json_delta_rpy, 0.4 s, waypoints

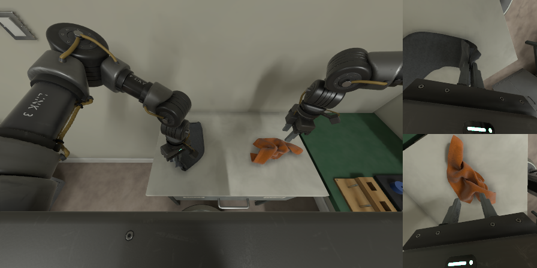R 452 -365 953, 0 0 -100, -98 17 0, 44. L 370 110 870, -10 12 -99, -65 75 16, 6. Base. Head 0 55. Camera 121 2 1421, 57 0 -82, 0 -100 0

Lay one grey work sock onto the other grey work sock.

{"right": {"position": {"x": 0.6, "y": -1.4, "z": -0.9}, "rotation": {"roll": 0.1, "pitch": 0.0, "yaw": 0.0}}, "left": {"position": {"x": 26.3, "y": -31.8, "z": -31.5}, "rotation": {"roll": 15.7, "pitch": 13.1, "yaw": 1.3}, "grip": 0.41}}
